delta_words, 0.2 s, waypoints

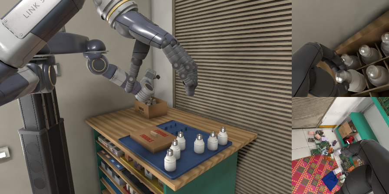R 21 75 362, 0 100 0, 98 0 -21, 96, tips 15 -12 123, 21 106 124, 4 106 125, -13 107 122, -28 104 102. L -43 385 1452, -3 100 1, 64 3 -77, 19, tips 14 -30 124, 23 -63 125, 6 -65 125, -10 -43 56, -22 -42 50. Base. Camera 510, -1 25 97, 100 4 0

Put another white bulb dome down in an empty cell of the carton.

R tipaway 0 L down 23 tipaway 0 close 15t501491497i499505499m500504498r500500500l500500500 B500500500
